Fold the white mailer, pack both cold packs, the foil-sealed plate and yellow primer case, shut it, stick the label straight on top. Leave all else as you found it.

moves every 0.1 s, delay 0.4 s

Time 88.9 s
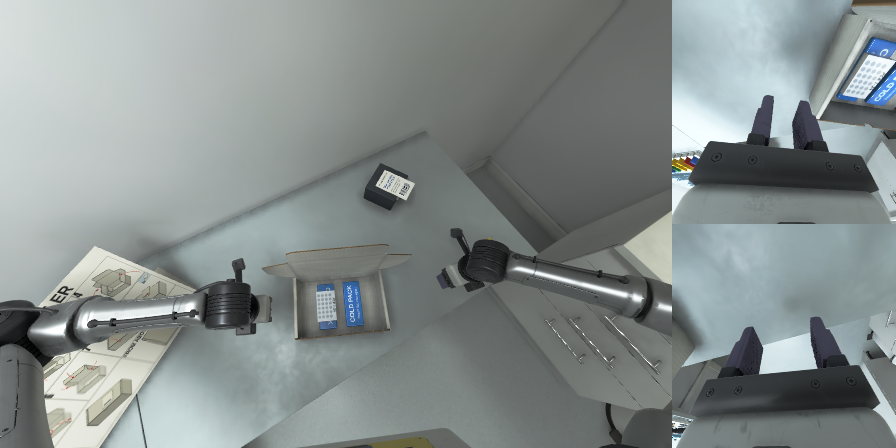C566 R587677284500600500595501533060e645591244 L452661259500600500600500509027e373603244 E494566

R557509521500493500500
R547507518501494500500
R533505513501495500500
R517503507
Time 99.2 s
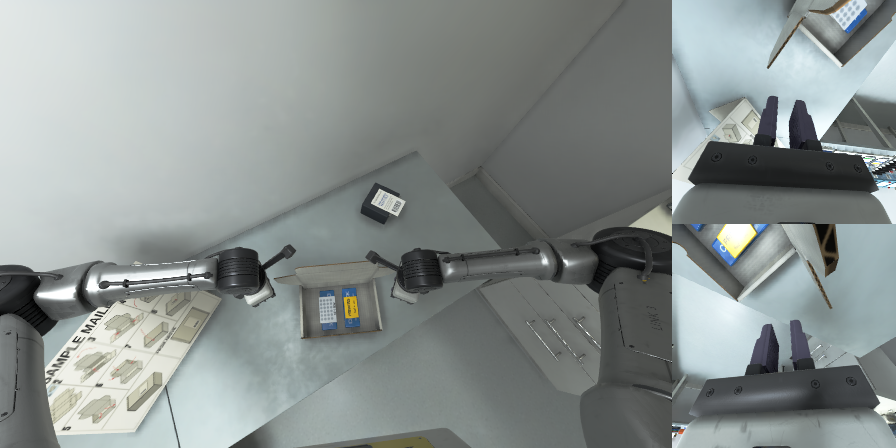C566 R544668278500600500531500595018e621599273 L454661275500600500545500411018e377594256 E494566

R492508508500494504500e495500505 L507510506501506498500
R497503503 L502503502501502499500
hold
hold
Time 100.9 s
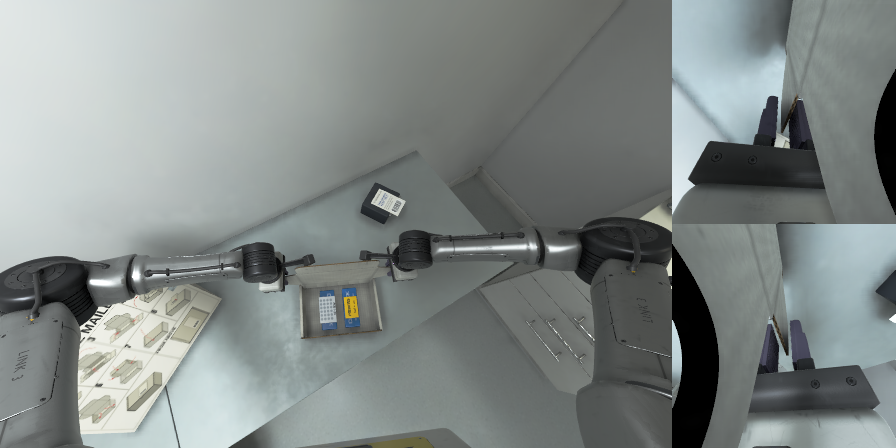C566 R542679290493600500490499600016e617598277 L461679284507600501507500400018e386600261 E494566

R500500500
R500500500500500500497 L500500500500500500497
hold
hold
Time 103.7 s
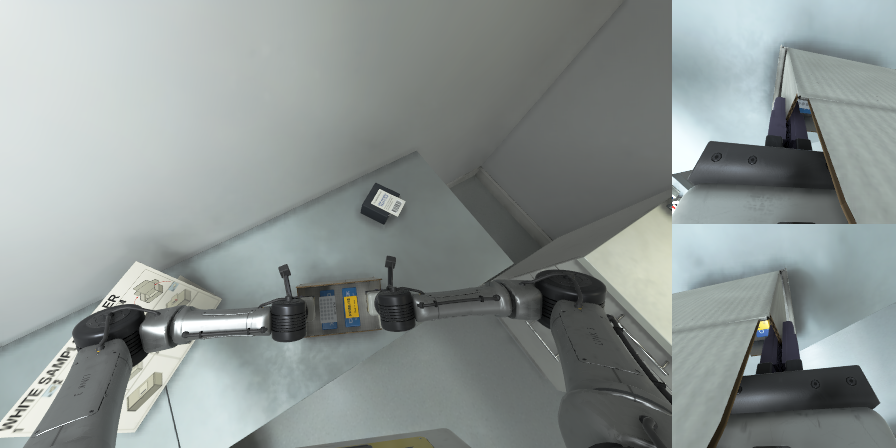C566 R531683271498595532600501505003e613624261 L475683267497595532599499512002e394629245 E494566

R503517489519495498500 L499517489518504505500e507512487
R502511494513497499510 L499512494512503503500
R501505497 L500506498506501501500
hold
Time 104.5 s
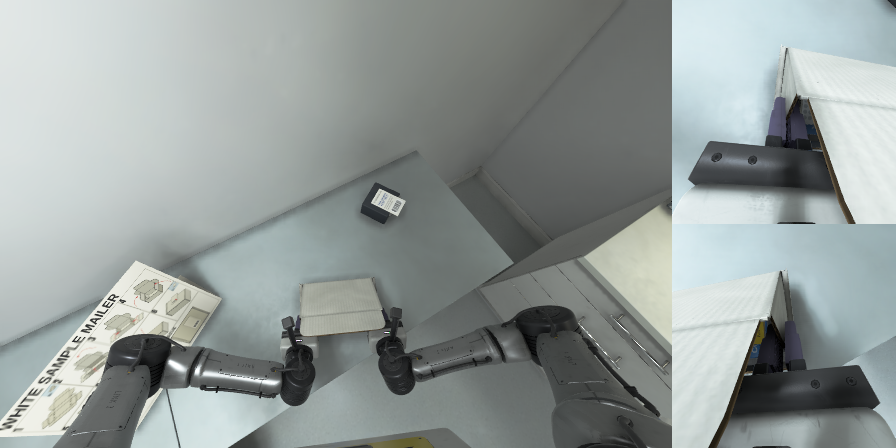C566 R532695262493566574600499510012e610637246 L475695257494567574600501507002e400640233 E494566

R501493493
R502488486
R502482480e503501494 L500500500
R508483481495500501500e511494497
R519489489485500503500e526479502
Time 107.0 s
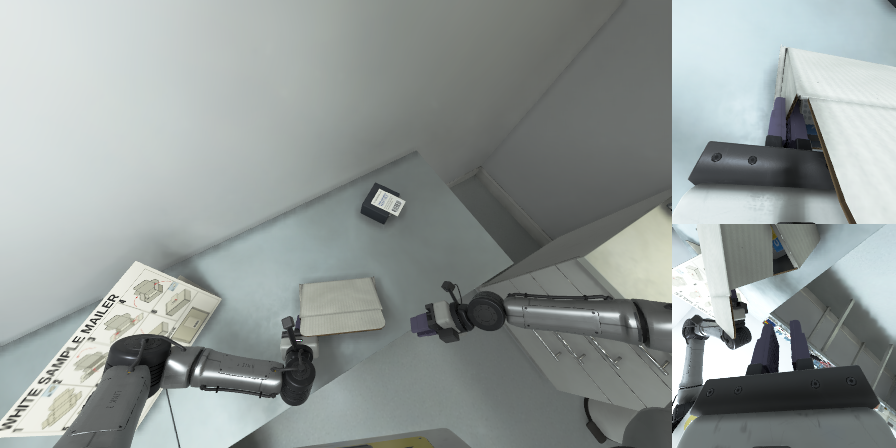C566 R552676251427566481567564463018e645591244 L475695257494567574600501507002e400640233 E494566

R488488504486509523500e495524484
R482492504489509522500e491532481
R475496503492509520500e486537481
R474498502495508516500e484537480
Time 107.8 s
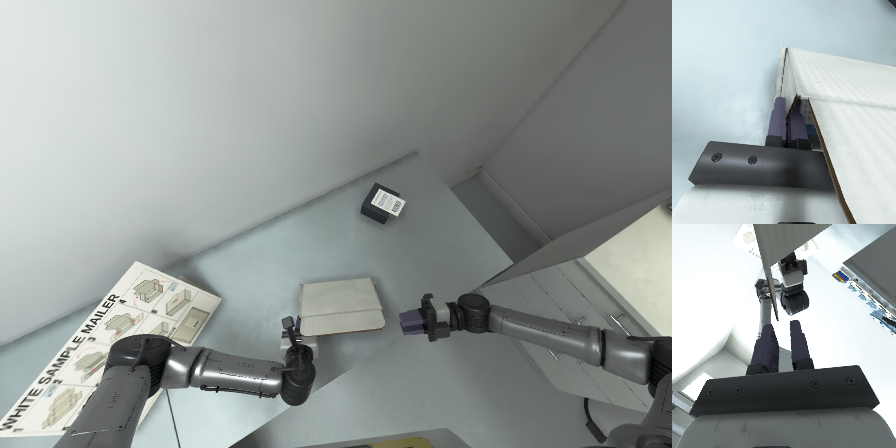C566 R540670253401509488515570430018e641611229 L475695257494567574600501507002e400641233 E494566

hold
R492500500 L501500500500500500490
R485500500e492512496
R480500499e490517492 L500500500
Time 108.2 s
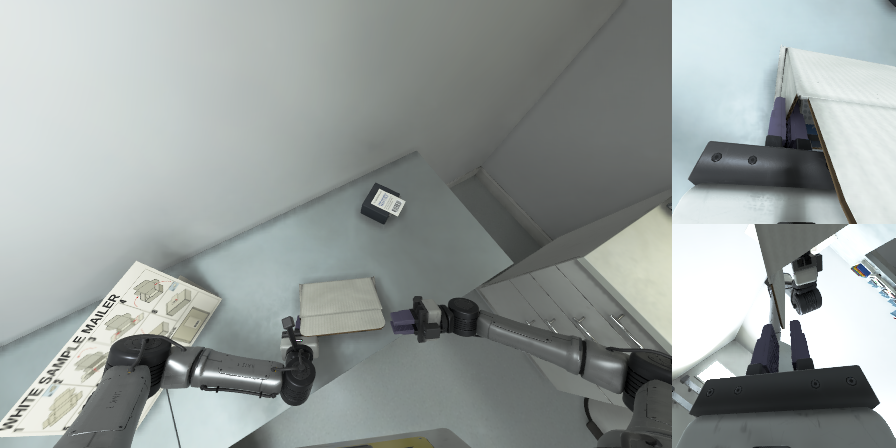C566 R536669253400500492506570429018e637619224 L475695257494567574600501507002e400641233 E494566

R482500499500500500483e490515493 L499500500500500500511
R489499500e494509497 L500500500
Re497503499 L500500499
L501496495
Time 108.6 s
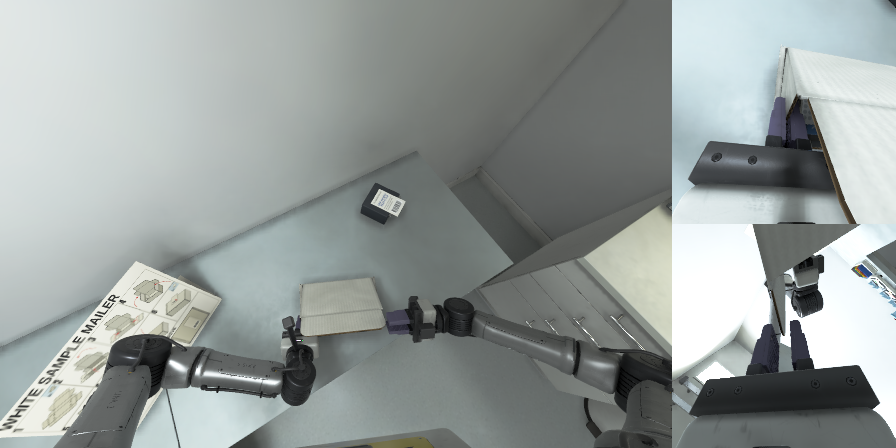C566 R531669253400500492506570429018e635623222 L475695257493567574600502507002e400641233 E494566

L501491489
L502485483
R500501499 L500481479
R500502499502500500500 L487485483499502500500e485493495
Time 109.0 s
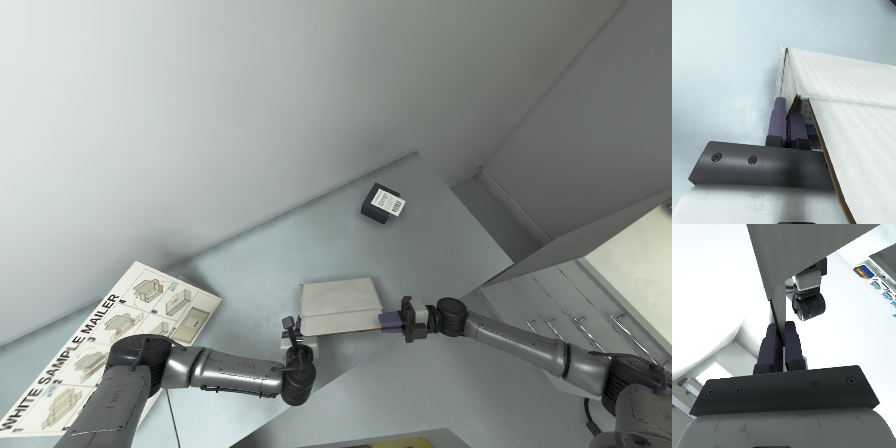C566 R528669253400500492506570429003e633625222 L475695257493567574600502508004e400641233 E494566

R500502498504500501500e498504493 L472490490498504501500e471482498
R500502498506500501500e497505490 L462493495498505502500e463475496
R500503498507500501500 L465493495497506502540e464473495
R500505496512500501500e494509484 L477489498493513503540e469470504
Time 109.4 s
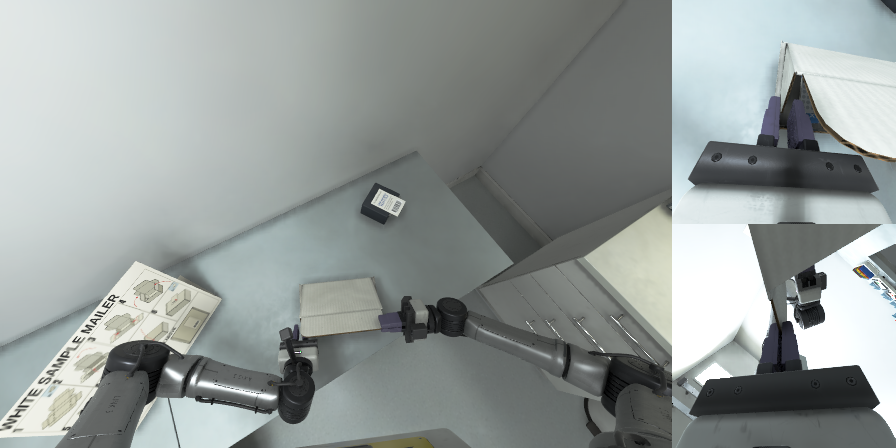C566 R528669253400500491506571430002e633625222 L474688249494568573600501506013e397640229 E494566

R500508495517500502500e490514475 L489485502489520505540e474467514
R500510494520500502500e489514473 L495482504486524507540e478464520
R500510494522500502500 L496481504485525507540e481462521
R500510495523500502500 L499482505486526507540e486463524
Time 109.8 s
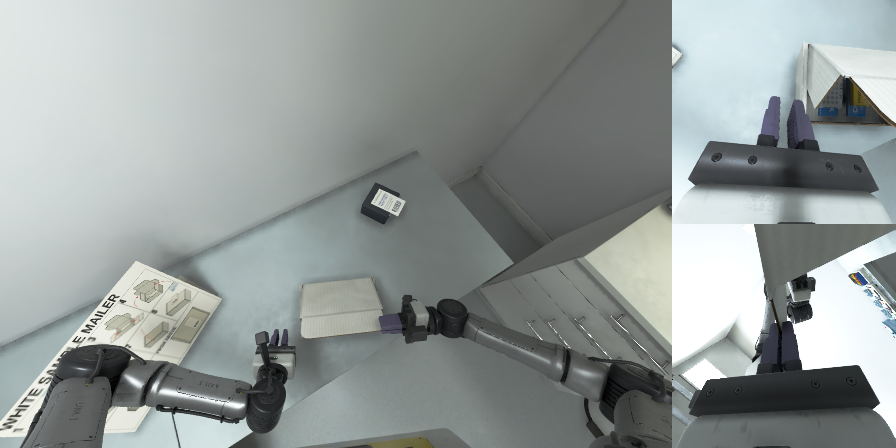C566 R528670252400500491506577436002e632626219 L461685247498571571600504498013e386632228 E494566

R500510496523500502500 L502485505486526507540e493466527
R500511497523500502500 L508489506486526507540e503470533
R500511498523501502500 L513493506485526507500
R500511498522501502500 L517497507485525508500
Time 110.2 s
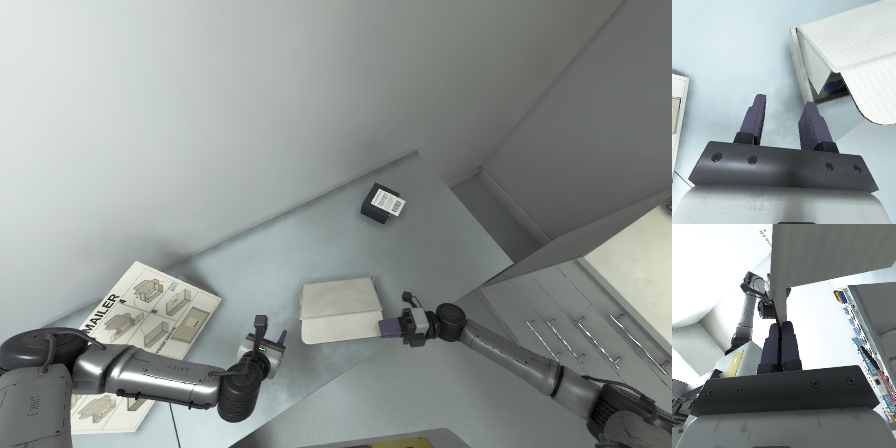C566 R529674249400500491504592461002e628631210 L458678248513584553592509463047e376617235 E494566

R501511499522500502500 L519499506485525508500
R500511500523500502500 L520499506485526507500e534474547
R500511500523500502500 L521498507485526507500
R500511501523501502500 L526499507486525507500
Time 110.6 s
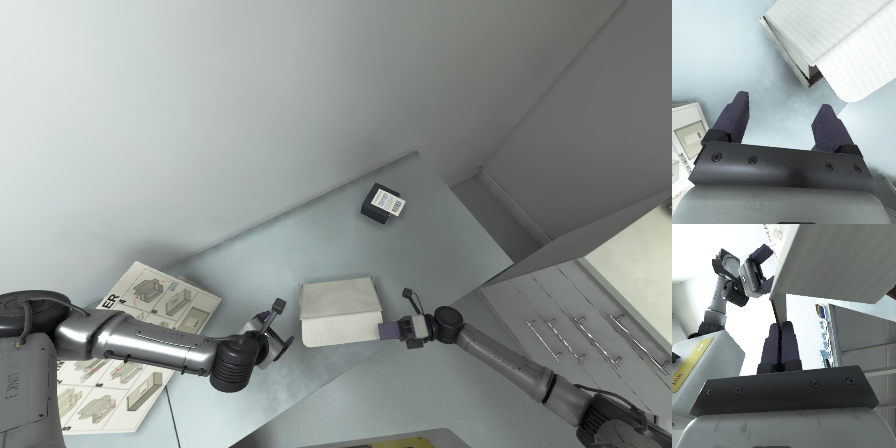C566 R529679248400500491501600492002e625635205 L462673251519594528570507429083e376604249 E494566

R500511502523501502500 L534502505487523507500
R500510502522500501500 L543506503490518505500
R500510503522500501500 L551508501493512504500
R500510503523500502500 L554510500495508503500e561512518
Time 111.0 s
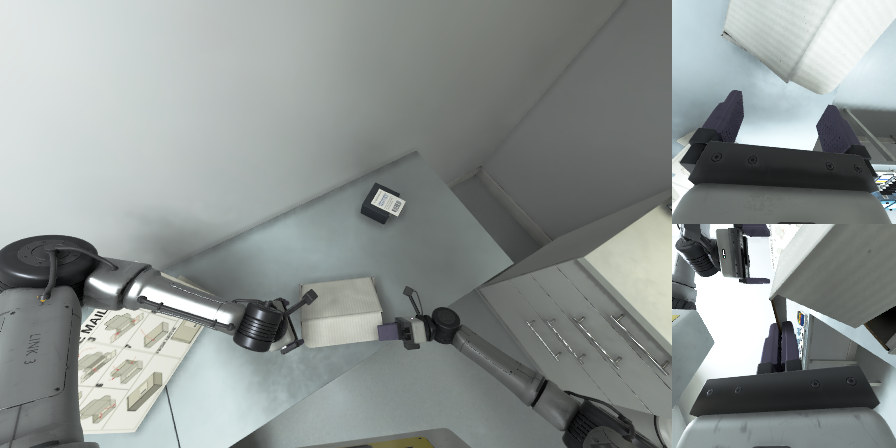C566 R529683248400500491497597524002e621638201 L471673253514599501539496408091e390594268 E494566

R500509504522501502500 L553511500496506502500e558512512
R500508505520501502500 L551511500497505501500e553513506
R499507505518500501500 L546512500497505501500
R499505504514500501500 L529516500498504501500
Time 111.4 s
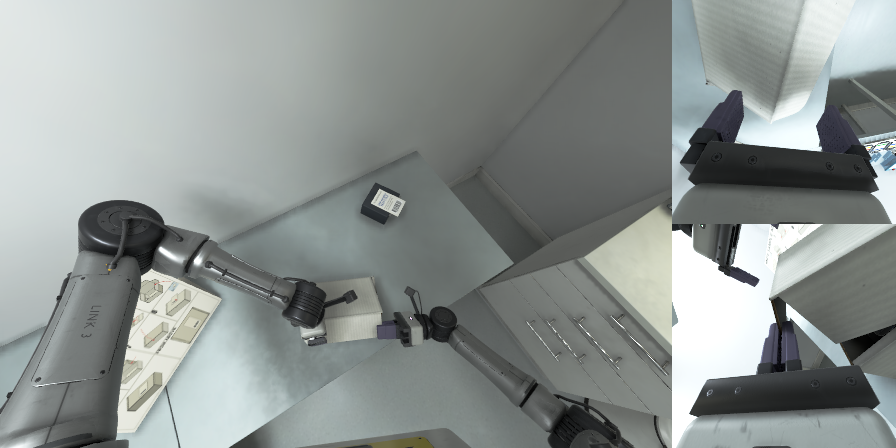C566 R529688249400500491495584553002e616642199 L490675255506599486517485403091e415592282 E494566

R500504502509500500500 L513518500
R500500499500500499500 L502513500
R500497496491500498500e508495501
R500493493481500498500e512492502
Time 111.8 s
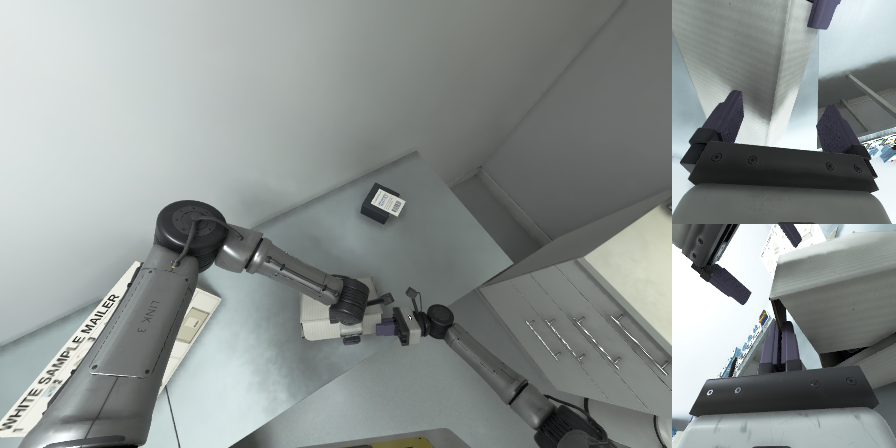C566 R528691251400500491493567574002e611645198 L510681255502598481510480402091e438598285 E494566

R501491492474500497500
R501489492471499497500
R501489493472499497500
R501491495478499498500
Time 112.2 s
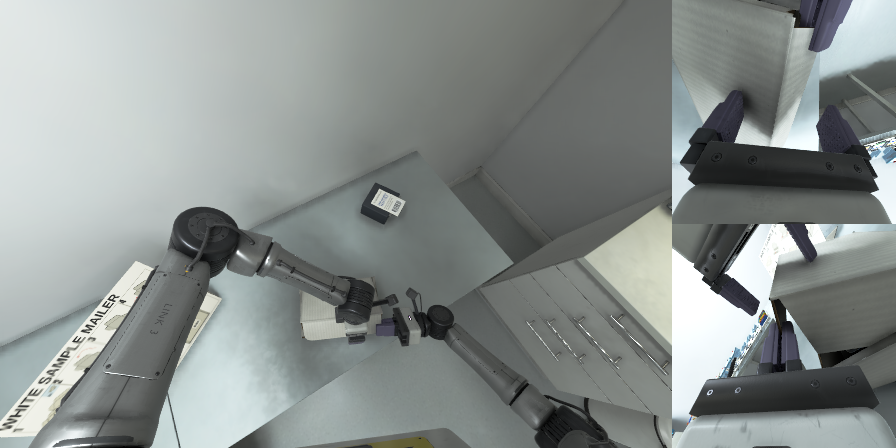C566 R528691250400500492494571571002e611644198 L512685255502598481509480402091e442601284 E494566

R500494497484500498514
R500497499491500499500
hold
hold
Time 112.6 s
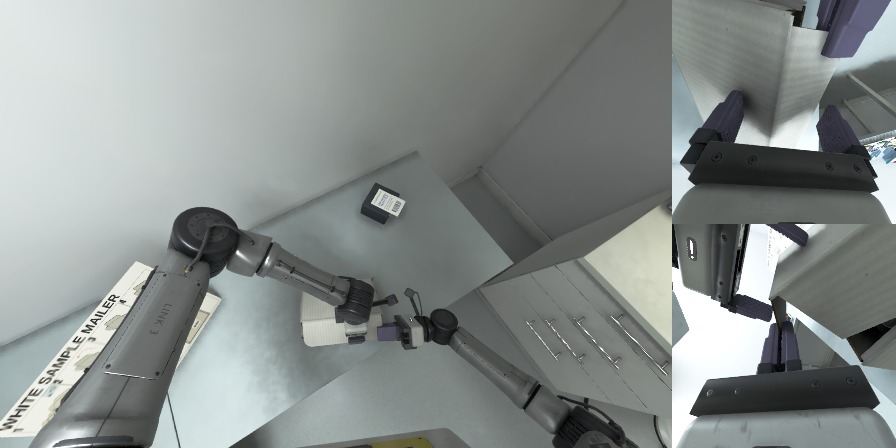C566 R529686247400500492497593537002e617641199 L512685255502598481509481402091e442601284 E494566

hold
hold
R502500500
R510500501
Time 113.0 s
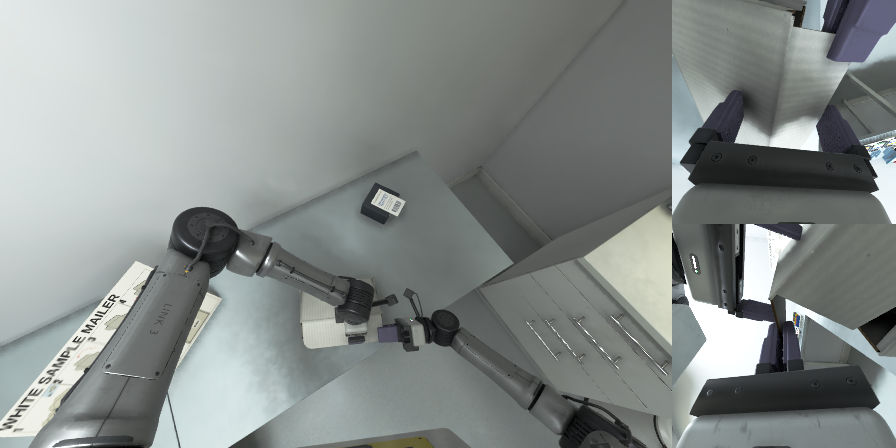C566 R529685247400500492498597526009e619639199 L512685255502598481509481402091e442601284 E494566

R520499504501499499534
R526497514506495494500e519486517
R527495525511491489500
R523492536515487484500
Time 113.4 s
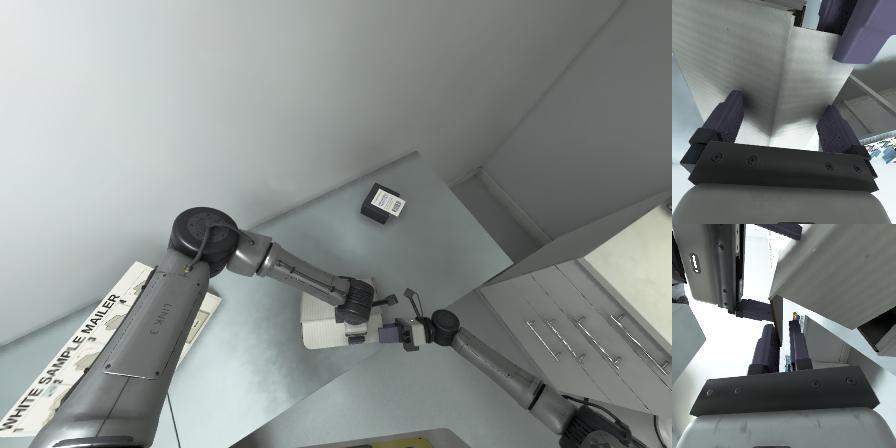C566 R530685247400500491498597526016e620639199 L512685255502598481509481402091e442601284 E494566

R517491540516485481500
R510493540517484480500
R504498538518484481500
R491506535518484481500
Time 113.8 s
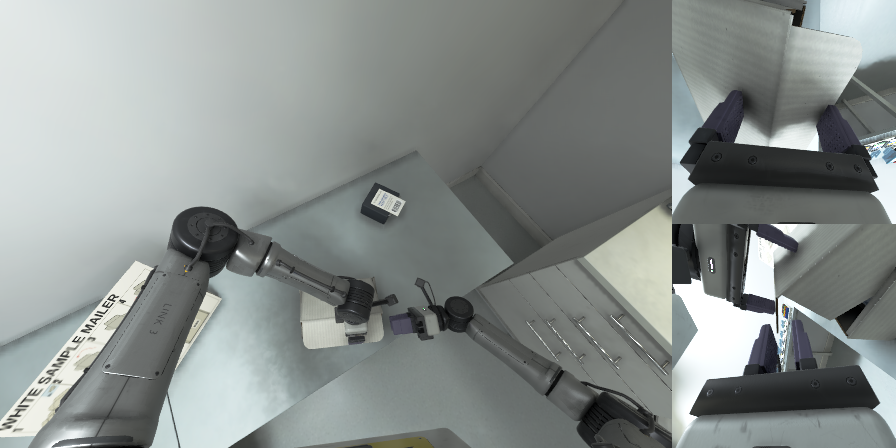C566 R540683254402512483505593536026e626634206 L512685255502598481509481402092e441601284 E494566

R480513531518484480500
R471519529518484480500
R468522528519484480500
R466522527518484480500
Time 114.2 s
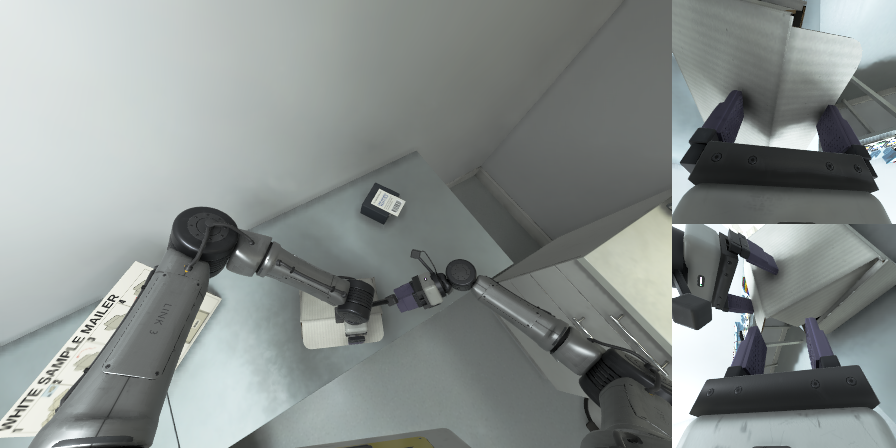C566 R543681271416545469518577561050e630628224 L512685255502598481509480402091e441601284 E494566

R467521527518484480500
R467521529518484480500
R467521529519484480500
R467521529519484480500
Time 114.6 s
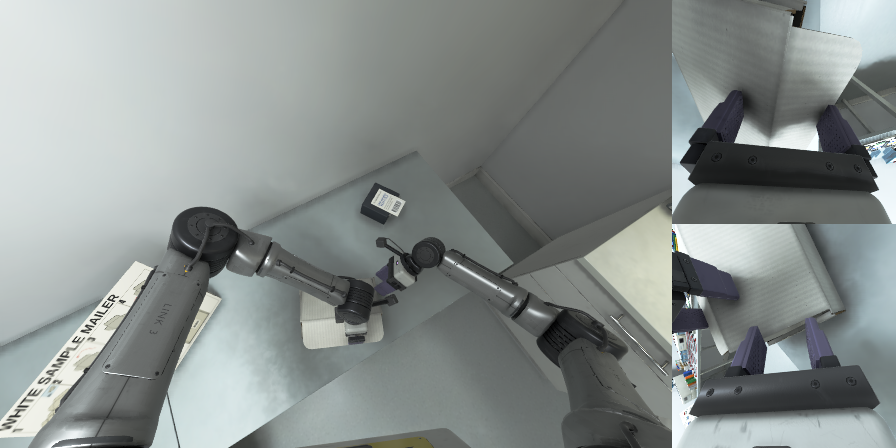C566 R531690283441574468520552583050e618633242 L512685255502598481509480402091e442601284 E494566

R469521527518484481500
R475525517517485482500
R483530504515487484500
R492529494509492490500
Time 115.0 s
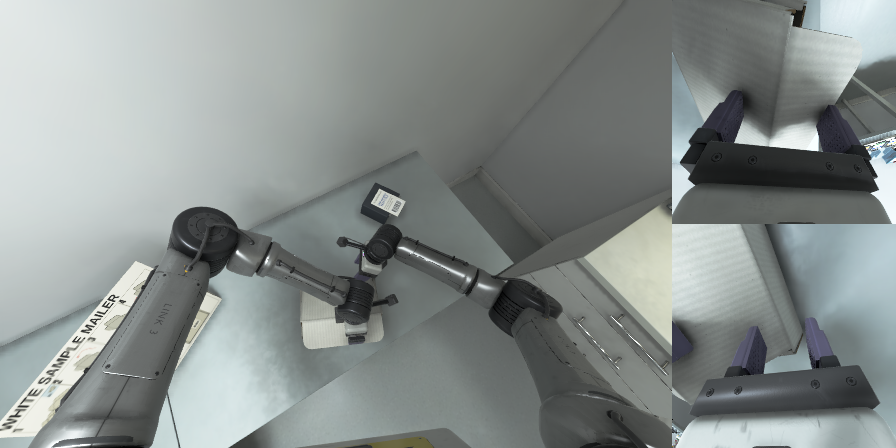C566 R517699295472594480510523597050e599636258 L512685255502598481509480402091e442601284 E494566

R498522492504497496500
R501512495
R501504498
hold
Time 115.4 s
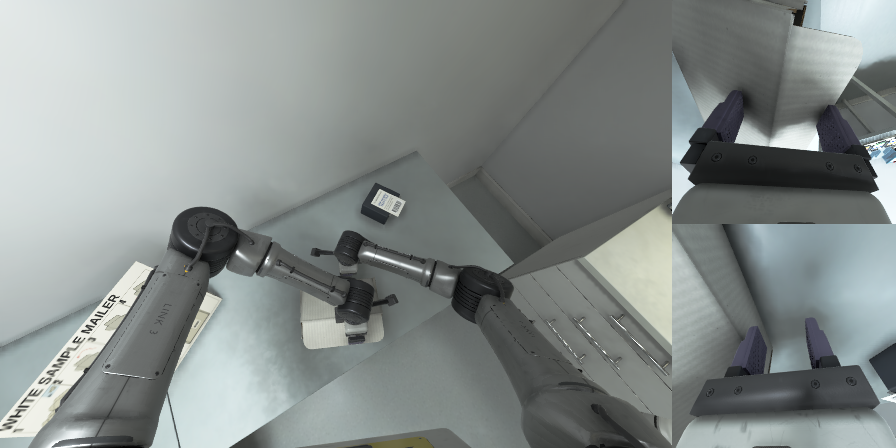C566 R508710301499600499492501600050e579638266 L512685255502598481509480402091e442601284 E494566

hold
L500501500502500500496
L500502500504500500500
L500502500506500500500
L500503501506500501500
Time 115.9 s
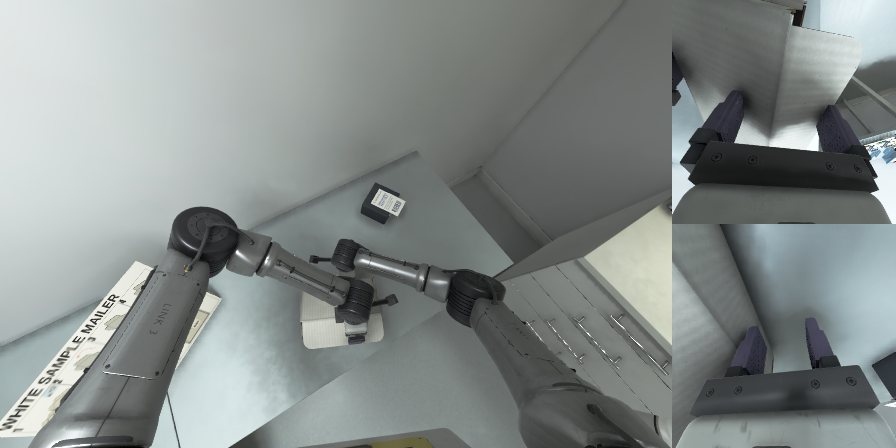C566 R508714299500600501491499600050e576640265 L512685255502598481509481402092e441601284 E494566

L500503501506500501500
L500503501506500500494
L500502501506500500500
L500503500506500501500
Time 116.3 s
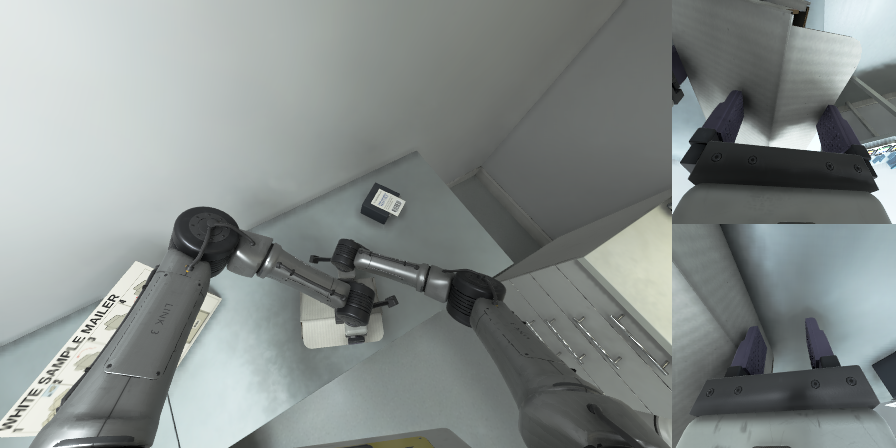C566 R508714299500600501491499600050e576640265 L512685255502599485509485401088e442601284 E494566

L500503501506500501500
L500503502506500501500
L500503503507500501500
R500500500 L500503502507500500500e506499500
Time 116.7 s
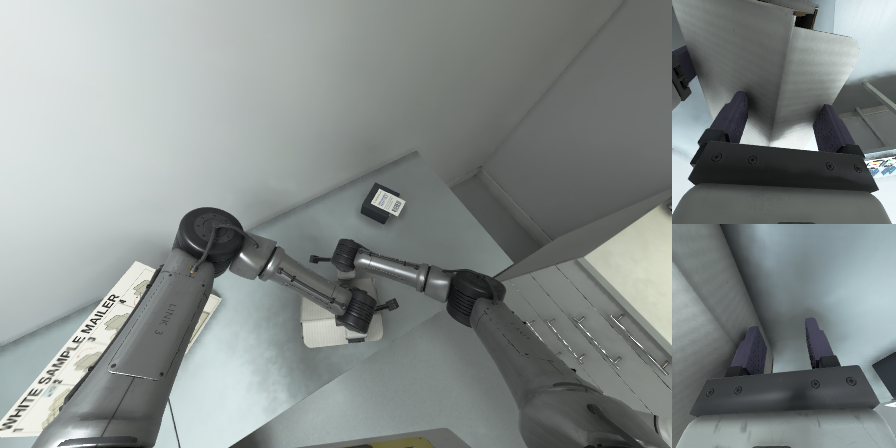C566 R508714299500600501491499600050e576640265 L512686255501600494509494401082e444602284 E494566

L500503502506500500500
L499503503506500501491
L499503503506500501500
L500502503507500501500
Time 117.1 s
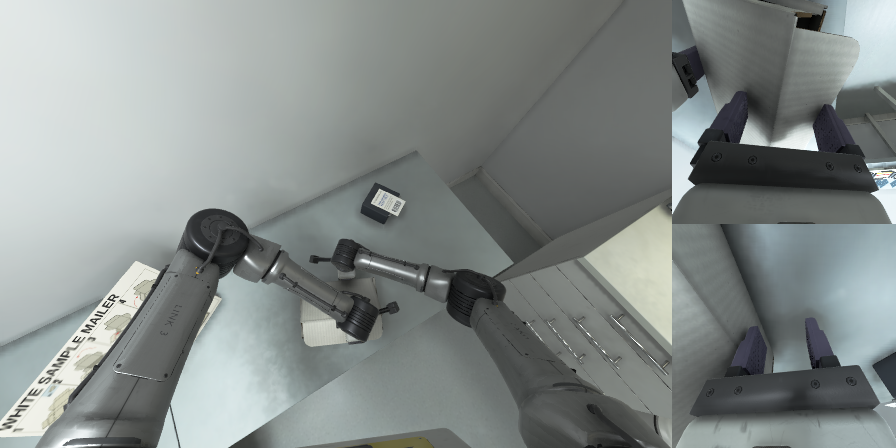C566 R508714299500600501491499600050e577640265 L512687256500600503509503400082e446602283 E494566

L500502503507500500500
L500503503506500500500e499509496
L499503503506500501500e496513495
L499503503506500501490
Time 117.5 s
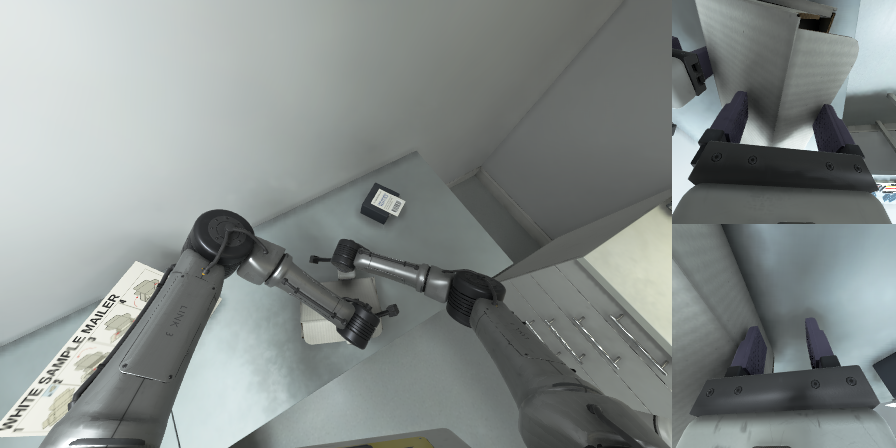C566 R508714299500600501491499600050e576640264 L512689256499599511509511401077e448603283 E494566

L499503504507500501500
L500503504507500500500e502506497
L500503504506500500500e499509495
L499503505506500501489e498510495
